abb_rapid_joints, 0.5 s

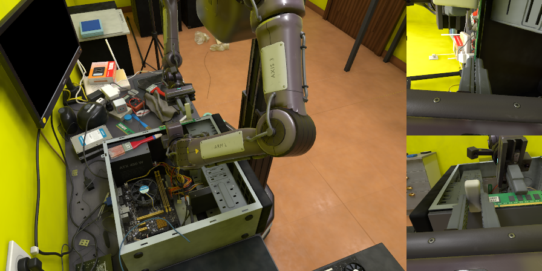R joints 14 48 -90 88 1 50 -165, 200 -10 197, 1 100 1, 100 -1 0, 18. L joints 17 52 -72 93 -27 30 -78, 282 44 185, -4 -94 -34, 0 34 -94, 0. Torso joints 933. Base. Camera 425 773 901, -24 -65 -72, -94 35 0
T_ROB_R: MoveAbsJ [14.3,48.2,-90.1,88.4,1.4,50.0,-164.7], vmax, fine, tool0;
T_ROB_R: g_MoveTo 17.7;
T_ROB_L: MoveAbsJ [16.9,52.3,-71.7,93.4,-26.8,30.2,-77.5], vmax, fine, tool0;
T_ROB_L: g_MoveTo 0.0;
Set_torso [933.3];
Set_base [0.0,0.0,0.0];

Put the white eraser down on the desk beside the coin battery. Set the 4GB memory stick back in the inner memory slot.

T_ROB_R: MoveAbsJ [15.0,61.1,-93.4,104.4,-0.5,35.2,-168.2], vmax, fine, tool0;
T_ROB_R: g_MoveTo 8.8;
T_ROB_L: MoveAbsJ [16.9,52.2,-71.6,93.2,-26.8,30.3,-77.4], vmax, fine, tool0;
Set_base [0.1,0.0,0.0];
